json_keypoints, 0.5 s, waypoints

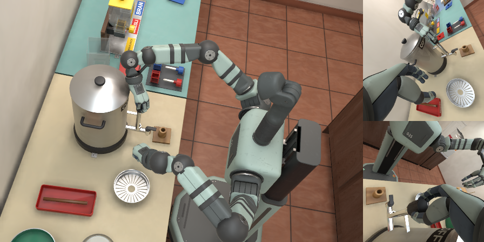R 519 -83 263, 1 0 -100, -66 75 0, 28, tips 13 18 104, 20 59 105, 5 59 105, -8 34 55. L 447 186 341, 0 0 -100, -70 71 0, 32, tips 12 -17 105, 20 -62 106, 5 -62 105, -8 -34 55. Base. Camera 391 804 1612, -3 -54 -84, -97 -19 15
{"right": {"points": [518.0, -83.7, 383.0, 534.9, -101.5, 263.0, 502.7, -65.2, 262.9], "thumb": [13.1, 17.8, 104.5], "index": [19.8, 58.6, 105.4], "middle": [4.8, 59.1, 105.2], "ring": [-8.1, 33.5, 55.3]}, "left": {"points": [447.1, 186.3, 460.9, 428.8, 204.5, 340.9, 465.6, 167.3, 341.0], "thumb": [12.4, -16.9, 104.7], "index": [19.7, -62.1, 105.8], "middle": [4.8, -61.5, 105.2], "ring": [-8.3, -33.7, 55.3]}, "base": [0.0, 0.0, 0.000]}

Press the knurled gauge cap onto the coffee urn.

{"right": {"points": [518.3, -83.7, 383.0, 525.7, -97.3, 263.0, 510.8, -70.1, 263.1], "thumb": [15.1, 47.8, 94.2], "index": [17.8, 43.1, 101.1], "middle": [4.8, 45.2, 99.8], "ring": [-8.1, 33.6, 50.7]}, "left": {"points": [447.3, 186.3, 460.9, 429.0, 204.5, 340.8, 465.7, 167.3, 341.0], "thumb": [12.4, -17.0, 104.7], "index": [20.2, -62.1, 105.7], "middle": [4.8, -62.0, 105.2], "ring": [-8.3, -33.7, 55.4]}, "base": [0.1, 0.0, 0.000]}
